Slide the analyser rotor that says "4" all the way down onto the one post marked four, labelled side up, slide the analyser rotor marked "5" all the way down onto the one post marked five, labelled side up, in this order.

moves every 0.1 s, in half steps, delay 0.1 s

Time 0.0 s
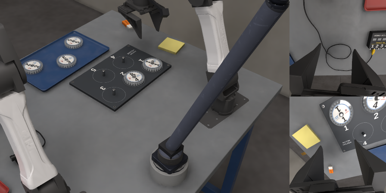C541 R511670526501600498426499432075 L403672427502600500427501432075

hold
R490502494506496507500
R475502486514488518500
R461506474521480530500
R448500458530472540500
R439498448535466548500
R436504438536462551500
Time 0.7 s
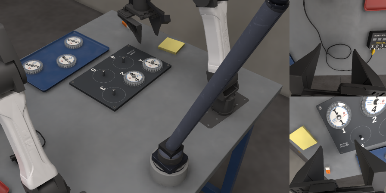C541 R509673521493600504432498427075 L403672427502600500427501432075

R440512433536462551500
R440516433537462549500
R441520432537462547500
R442522430537462547500
R452530436533466543500
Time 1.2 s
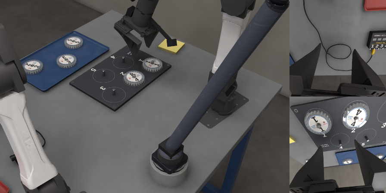C541 R503677505467593515452498413075 L403672427502600500427501432075

R467538448526472532500
R479544470518482520500
R487548490510490506500
R488538502506496500500
hold
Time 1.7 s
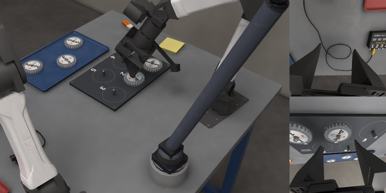C541 R501686494454587518465501406075 L403672427502600500427501432075

hold
hold
R498510499
R495516496498496499500
R491520490494494500500
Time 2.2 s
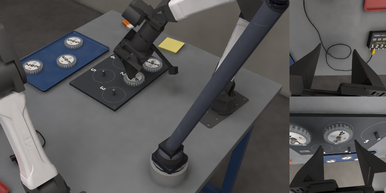C541 R499687495454587519465501406075 L403672427502600500427501432075

R491526490493494497500
R494526489
R497522492495496496500
R496514494496496499500
hold
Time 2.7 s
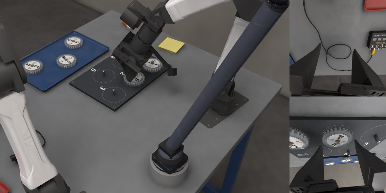C541 R498689495455588516466499406075 L403672427502600500427501432075

hold
R489510500500498504500
R486516503503498510500
R493524502503498508500
R505532498501498503500
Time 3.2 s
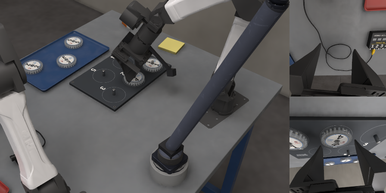C541 R497690495453587516466499406075 L403672427502600500427501432075

R509528495
hold
hold
hold
R501508498500498500490
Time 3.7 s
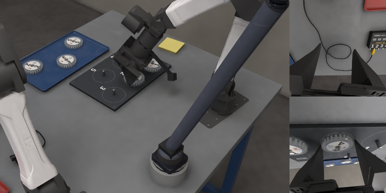C541 R498693495453587516466499406075 L403672427502600500427501432075

hold
R503508497500498500492
hold
hold
R503508497500498500504
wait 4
R508490497499498497500
R510472495
R509450499500502500500
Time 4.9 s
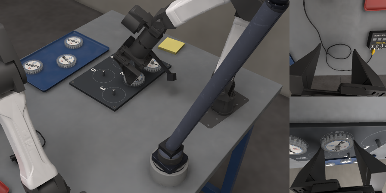C541 R498693495453587517466499406069 L403672427502600500427501432075

R502428505502506501500
R489424528503514503500
R474432556503518503500
R458452585503522508500
R448472604503522508500
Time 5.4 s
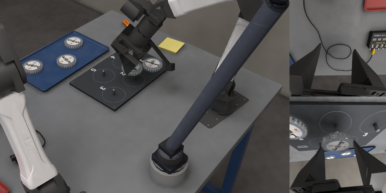C541 R495681500450584521461500408069 L403672427502600500427501432075

R450492605502522507500
R452500595501520509500
R457500582503514510500
R462502569503508508500
R471506547
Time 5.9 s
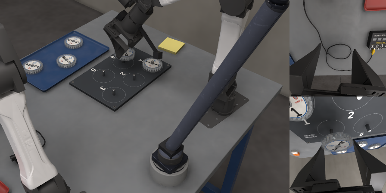C541 R489681516452584527449499414069 L403672427502600500427501432075

R480508529501500503500
R485506516
R487502512
hold
hold
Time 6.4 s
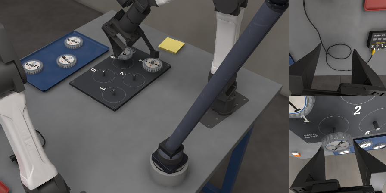C541 R488684518453584527449499414069 L403672427502600500427501432075

R490504515504500501500
R493512517505502498500
R495518517504502495500
R498520516
R497514514503502497500
hold
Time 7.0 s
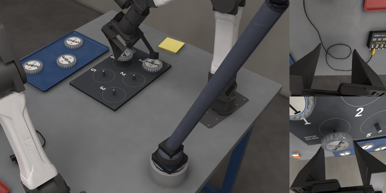C541 R488686519455585527448500414069 L403672427502600500427501432075

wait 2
R498508510503500499500
R499512508501500496500
R502520507500500494500
R502526507498502493500
R499534508500500496500
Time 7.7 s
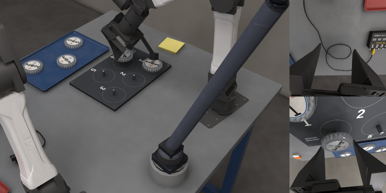C541 R488687519456586527448501415069 L403672427502600500427501432075

R496538509503500499500
R499542508503500499500
R503544503501500498500
R503536503
R503526503
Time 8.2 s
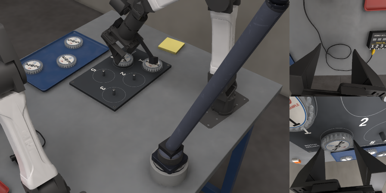C541 R488693519458587527448501415069 L403672427502600500427501432075

hold
hold
R500500500500500500500
hold
hold
hold
R500500500500500500510
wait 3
